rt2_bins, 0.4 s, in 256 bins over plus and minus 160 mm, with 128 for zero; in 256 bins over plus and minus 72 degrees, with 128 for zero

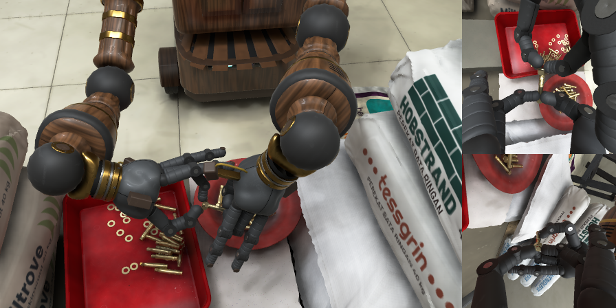R 688 -127 366, 4 88 -47, -53 42 74, 7, tips 0 -14 129, 23 85 143, 0 10 131, -23 78 145. L 693 -95 342, -14 -47 -87, -99 11 10, 0, tips 0 11 128, 23 -88 141, 0 -6 130, -23 -88 141. Camera 1101 -125 992, -63 6 -77, 11 99 -1

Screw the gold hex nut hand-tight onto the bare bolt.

0 127 128 127 125 99 145 225 128 122 129 128 128 128 128 135 130 128 128 128 128 128 128 128 128 128 255 128 128 128 128 128 128 128 128 128 128 128 128
